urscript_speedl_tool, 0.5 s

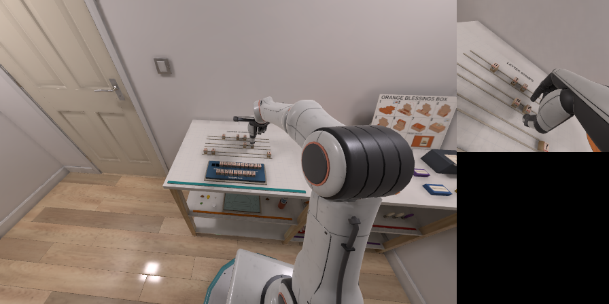R 133 556 668, 0 100 -1, 8 1 100, 23, tips 21 35 177, 21 98 178, 9 62 105, -14 57 94, -30 56 85. Base. Camera 633, 0 70 71, 100 0 0

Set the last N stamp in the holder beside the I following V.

speedl(in_tool([-0.019, 0.020, 0.008, -0.01, 0.01, -0.02]), a=5)
rq_move(211)
set_thumb([0.000, 0.000, 0.000])
set_index([0.000, 0.000, 0.000])
set_middle([0.000, 0.000, 0.000])
set_ring([0.000, 0.000, 0.000])
set_little([0.000, 0.000, 0.000])
set_base([0.000, 0.000, 0.000])
